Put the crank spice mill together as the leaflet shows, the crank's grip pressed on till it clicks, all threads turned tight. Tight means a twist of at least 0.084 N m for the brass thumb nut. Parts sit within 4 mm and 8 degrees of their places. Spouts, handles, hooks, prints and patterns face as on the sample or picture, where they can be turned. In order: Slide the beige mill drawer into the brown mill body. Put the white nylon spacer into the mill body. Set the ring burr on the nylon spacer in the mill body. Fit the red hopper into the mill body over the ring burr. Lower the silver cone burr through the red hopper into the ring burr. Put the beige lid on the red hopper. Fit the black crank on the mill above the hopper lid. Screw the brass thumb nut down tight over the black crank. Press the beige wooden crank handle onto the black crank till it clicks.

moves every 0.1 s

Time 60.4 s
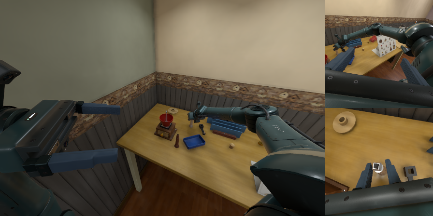C533 R560639418497578563600500505026e585560322 L480537288594521526527502404110e434599262

hold
hold
hold
hold
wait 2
R496492500
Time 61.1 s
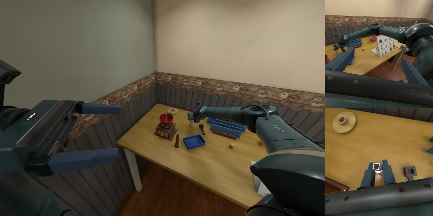C533 R560639418497578562600500505018e585560322 L480537288594521526527502404110e434599262

R492483500500501500500
R481468499500502500500
R471458496500503500500e501480503
R464450493500505500500e499476503
R462447490500506500500e496478505
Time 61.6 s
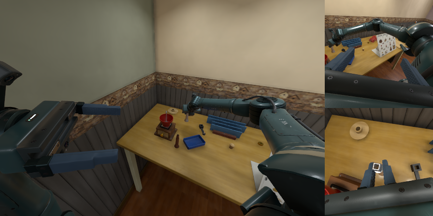C533 R546620416500578562600500500018e586553323 L480538288594521526527502404110e434600262

R461447487500506500500e494479505
R460447485500506500500e488480507
R458449484500507500500e484481508
R457452483500507501500e480481508
R459459484500506500500e476484509
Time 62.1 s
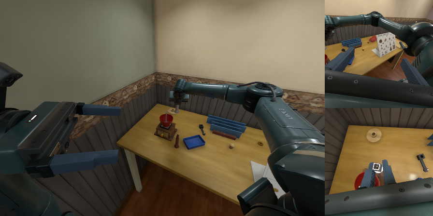C532 R525594409508578562599500488018e580542327 L480538288594521526527503404110e434600262

R465466488500505500500e476486508
R474477492500503500500e480489506
R482487495500502500500
R491494497
hold
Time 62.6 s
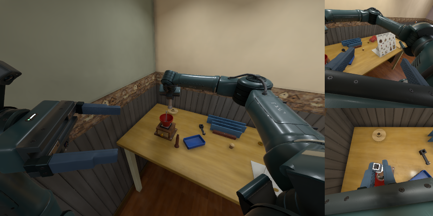C533 R515585405511578561599500483018e571537330 L480537288594521526527502404110e434600262

hold
R500500500
hold
hold
R492501496500499500500
R485504492500498500500
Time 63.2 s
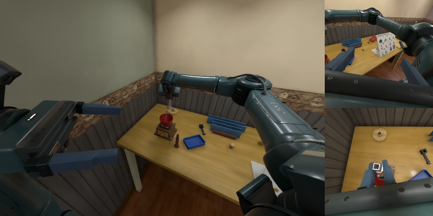C533 R512585405510578562599500484018e570538330 L480537288594521526527502404110e434600262

R484507492500496500500
R489510494500496500500
R494513497500497500500
R498517499
R500524500
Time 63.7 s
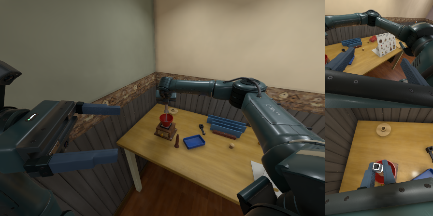C533 R509593403507578562599500489018e569540330 L480537288594521526527502404110e434600262

R500531500
R500535500
R500535500
R500535500e494513501
R500534500e494512501
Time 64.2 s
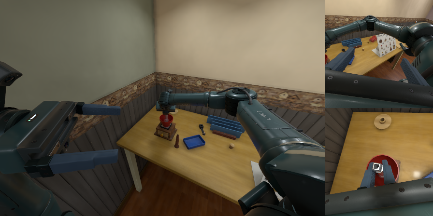C533 R508612403507578562599499489018e567549331 L480538288594521526527502404110e434600262

R500529500
R500523500
R499513500
R499508500
hold
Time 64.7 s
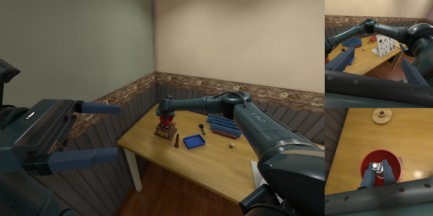C532 R508619403507578562599500489018e565552331 L480537288594521526527502404110e434599263

hold
R500500500
hold
R500501500500500500513
hold
hold
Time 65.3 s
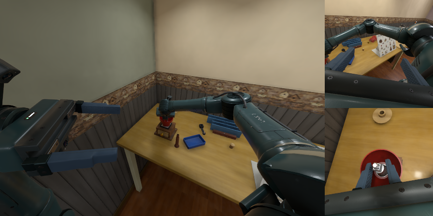C533 R508620403507578562599500489031e565552331 L480537288594521526527502404110e434599263

R500500500
R500498499
R499492494
R499485488
R502483485
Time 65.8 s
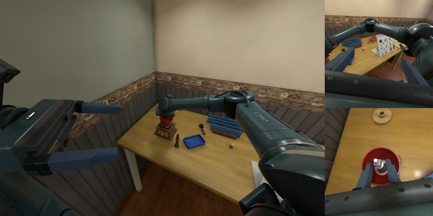C533 R508615399507578562599500489031e567550331 L480537288594521526527502404110e434599263

R506486484499501500523
R520489482498501500500
R536492481497502501500
R552493491497503501500e544490484
R561494504
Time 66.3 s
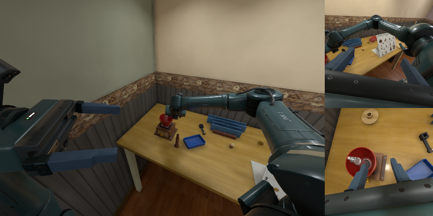C532 R525610392508580559599500486054e582547326 L480537288594521526526503404110e434599263

R562498518498502500500
R561504527
R559508532498501500500
R557509531e513501491
R552508526e509500494
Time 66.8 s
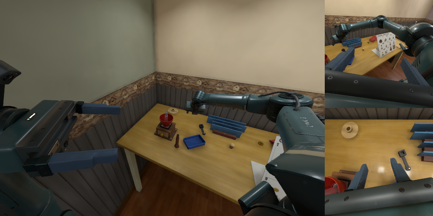C533 R556614406509582557599500484054e595547318 L480537288594521526527502404110e434600262

R545506520500501500500
R533503513
R522501507
R511500503
hold
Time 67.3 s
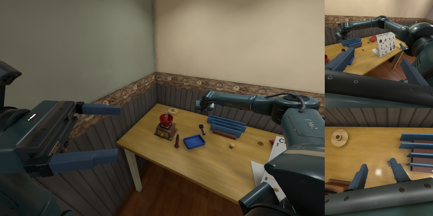C533 R569615411509582557599500483054e598548316 L480537288594521526527502404110e434600262

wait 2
B504499504
B513496516
B526493533
B539490550
B548489561
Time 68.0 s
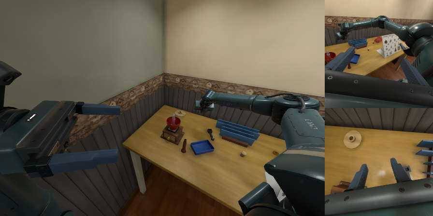C532 R569615411509582557599500483054e598548317 L480537288594521527527503404110e434600263

B553488567
B554487569
B550488564
B541490553
B529493538
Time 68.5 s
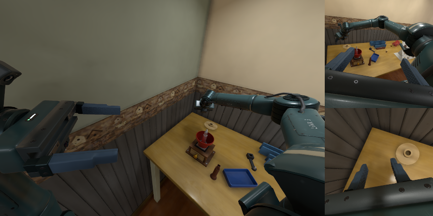C533 R569615411510582556599500483054e598548316 L480538288594521526527502404110e434600261

B516496522
hold
hold
hold
hold
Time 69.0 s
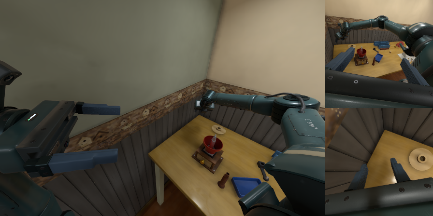C532 R569615411510582557599500483054e598548317 L480537288594521526526503404110e434600262

hold
hold
hold
R510507498501502500500
R522516495502505500500
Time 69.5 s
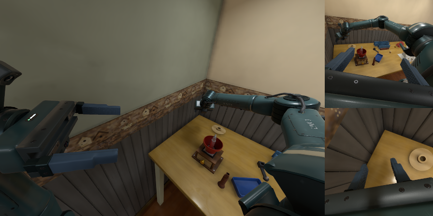C533 R571616411510582557598500482054e598548316 L480537288594521526527502404110e434600262

R537526491505511499500
R547533489507516498500
R554539487507516497500
R553539487505512498500
R549536487504509499500
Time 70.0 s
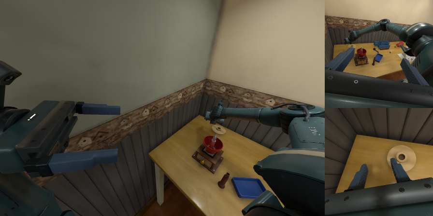C533 R594633404526575560592500460054e604554311 L480537288594521526527502404110e434600262

R540530490503506499500
R529523495501504499500
R518515499
R508508500500501500500
hold
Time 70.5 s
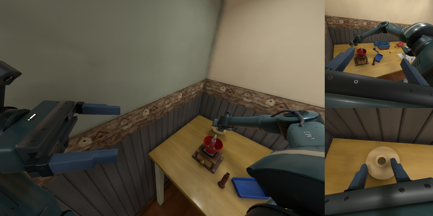C533 R608644402531573560589500454054e604558310 L480537288594521526527502404110e434600262

hold
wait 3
R500500499
hold
hold
hold
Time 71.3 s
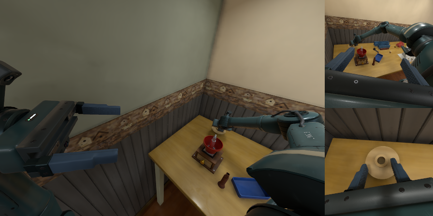C533 R608644401531573560589500454054e604558310 L480537288594521526527502404110e434600262

R505506502
R509512505
R509516508
R507514511e484510511
R505511509e485508511
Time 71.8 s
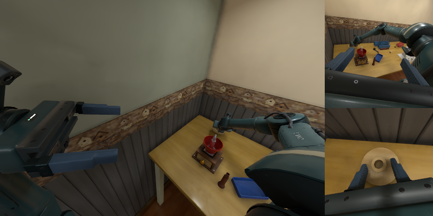C533 R612649404531574560589500454054e599562313 L480537288594521526527502404110e434600262

R503507507
hold
R501501501
hold
R500501500500500500470
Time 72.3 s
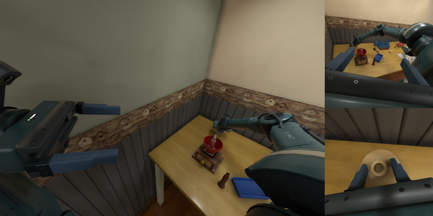C532 R613651406531573560589500454054e596563315 L480537288594521526527503404110e434600262

R500501500
hold
hold
hold
hold
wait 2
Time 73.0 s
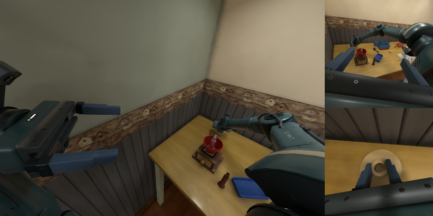C532 R612651406531573560589500454033e596563315 L480537288594521526527502404110e434600262

R497495500500499500500
R491486500
R478474500500497500500
R464465500500495500500
R454459499500494500500
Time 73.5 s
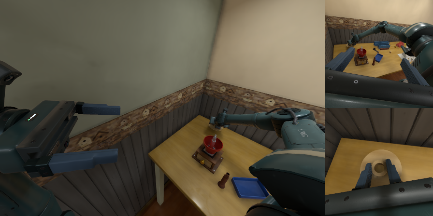C533 R601639406528573562591500459033e601557313 L480537288594521526527502404110e434600262

R450458498500492500500
R447457497500489500500
R448457496500486500500
R452461496500484500500
R461467496500483500500e507488494
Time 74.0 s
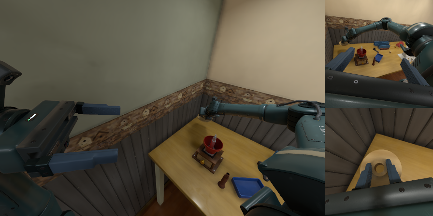C532 R575618405513573567598500481033e605550310 L480537288594521526526502404110e434600262

R471476497500487500500e503490498
R482485498500492500500
R491493500
hold
hold
hold
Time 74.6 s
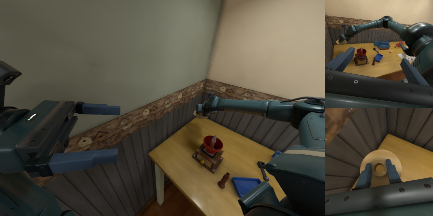C533 R568612404506573568600500491033e606547309 L480537288594521526527502404110e434600262

B499500499
B497498492
B492494479
B486490463
B480486449
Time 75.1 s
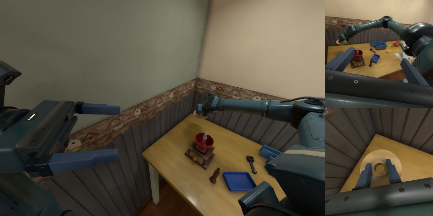C533 R568612404506573568600499491033e603547311 L480537288594521526526502404110e432600261

B475483439
B472481431
B471480427
B471481426
B472481429
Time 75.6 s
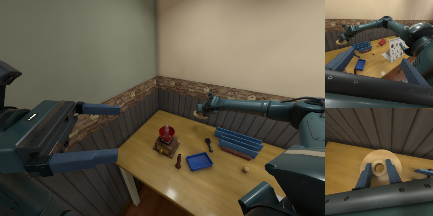C533 R568612404506573568600500491033e602547312 L480537288594521526526502404110e431600261

B474483434
B478485444
B483488456
B489492471
B495496486
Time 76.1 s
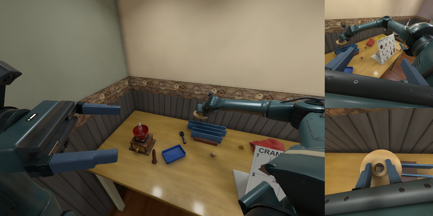C532 R568612404506573568600500491033e605547310 L480537288594522526527503404110e433600262

hold
hold
hold
hold
hold
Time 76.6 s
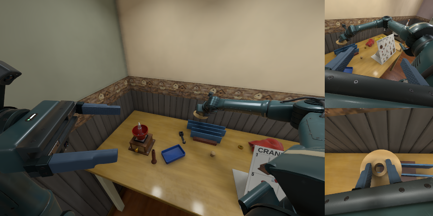C532 R568612404506573568600500491033e606547309 L480537288594521526527503404110e434600262

hold
hold
R489498496500499500500
R475495492500497500500
R457491488500494500500
R445488485500492500500
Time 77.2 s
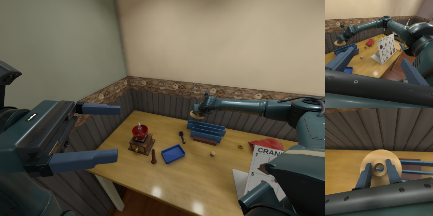C533 R559610401503573568600500496033e604547310 L480537288594521526527502404110e434600262

R438486482500489500500
R435485481500487500500e482495516
R435484480500486500500e479493517
R435483480500486500500e478493517
R435483479500485500500e476496517
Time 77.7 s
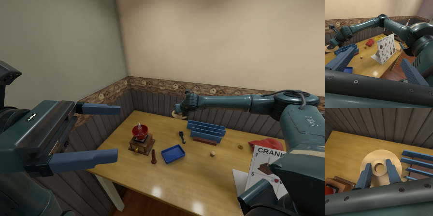C533 R525602392488573567598499518033e595545318 L480537288594521526527502404110e434600262

R435484479500485500500e474494516
R435485477500485500500e470494517
R436487476500486500500e468493516
R436491476500487501500
R437496477500488501500
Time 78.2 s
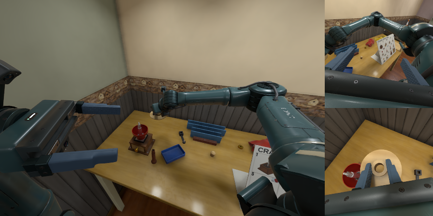C532 R491595380471573562590500543033e579542327 L480537288594521526527502404110e434599263

R443501480500491500500
R452505483500494500500e461502510
R466506488e471502506
R479505492500498501500e482501503
R490504496
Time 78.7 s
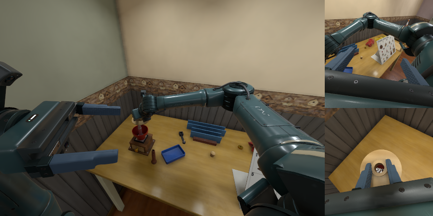C532 R469597372465573558586500552033e562543332 L480538288594521526527503404110e434600262

hold
hold
hold
R497505500
R495510500
R496513500
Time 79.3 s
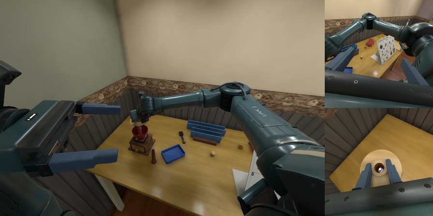C533 R467599372464573558585500552033e560544332 L480537288594521526527502404110e434600262

R499513501
R500517500
R500521500
R499523500
R499522500
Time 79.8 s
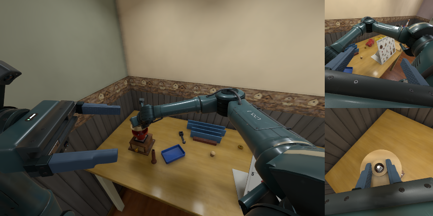C533 R467609372464573558585500552033e558550332 L480537288594521526527502404110e434600262

R500520500
R500516500
R500512500
R500508500
Re500499500
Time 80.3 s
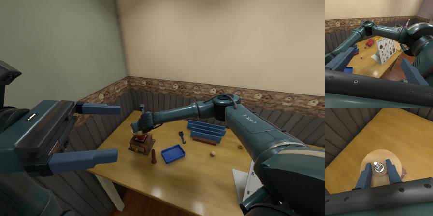C533 R466617372464573558585500552033e557554332 L480537288594521526527502404110e434600262

hold
hold
hold
R500500500500500500515
hold
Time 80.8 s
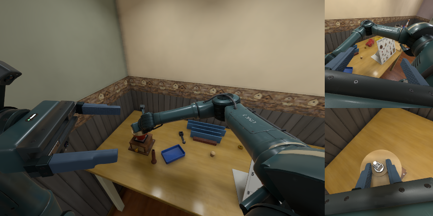C533 R467617372464573558585500552037e557554332 L480537288594521526527502404110e434600262

hold
hold
R501499499
R504493494
R508486489
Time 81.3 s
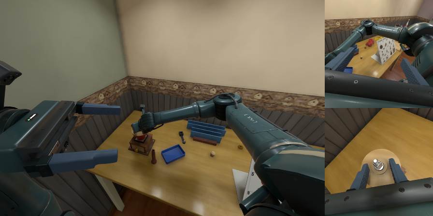C533 R468615370464573558585500552048e558553332 L480537288594521526527502404110e434600262

R516483484500502500500
R525485483499504499497
R538496489498507499500e529494495
R548509497497510499500e534499492
R556519506497512498500e535502490
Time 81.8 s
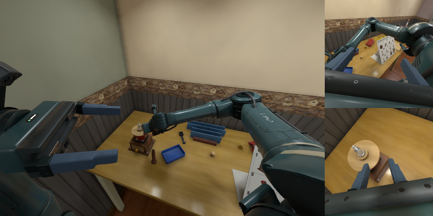C533 R486614365472575560591501542045e571551330 L480538288594521526527502404110e434600262

R557523513497511498500e534504488
R556525518497510499500e534505486
R554526521497510499500e530505486
R552526524498509499500e525504487
R550528526498508499500
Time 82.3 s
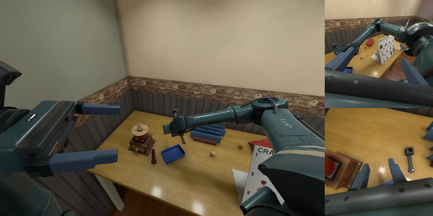C532 R515627375484578560597500525045e588553323 L480537288594521526527502404110e434600262

R548529527498507499500
R544529527498506499500
R538527525499505500500
R530523521499504500500
R519517515499504500500e496503502
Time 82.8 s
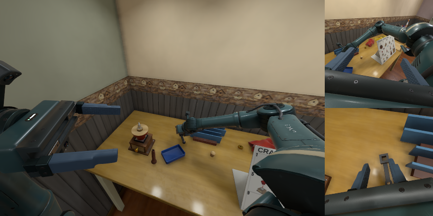C533 R535640388491580559599500515045e593557319 L480537288594521526527502404110e434600262

R510512511
R504506506500501500500
hold
hold
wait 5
R499500501
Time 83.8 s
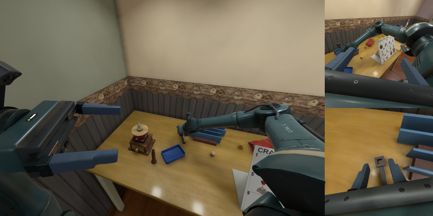C533 R536643390492580559599500514045e591557320 L480537288594521526527502404110e434600262

hold
hold
hold
R501507503500501500500
R501514506
